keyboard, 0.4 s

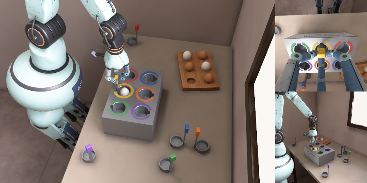R -82 895 859, 2 100 0, 69 -1 73, 11, tips 0 -18 146, 16 10 145, -3 3 145. Base. Camera 1088, 0 75 66, 100 1 0

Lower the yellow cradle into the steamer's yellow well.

> x1 thumb 0 -17 7 index 19 16 12 middle -14 6 8
